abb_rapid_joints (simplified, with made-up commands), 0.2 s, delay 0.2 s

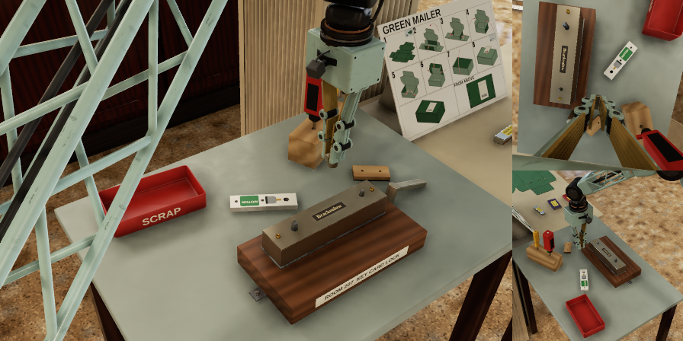R joints -31 53 74 -1 54 30, 837 488 130, -1 -2 -100, -3 100 -2, 10. Torso joints 152. Base. Camera 241 -161 778, 42 66 -63, 84 -54 0
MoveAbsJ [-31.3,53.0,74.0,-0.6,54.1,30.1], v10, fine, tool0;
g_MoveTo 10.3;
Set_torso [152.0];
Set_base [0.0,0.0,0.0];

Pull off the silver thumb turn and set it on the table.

MoveAbsJ [-31.3,57.0,75.9,0.0,47.1,29.7], v200, fine, tool0;
g_MoveTo 0.5;
Set_base [0.0,-0.1,0.0];
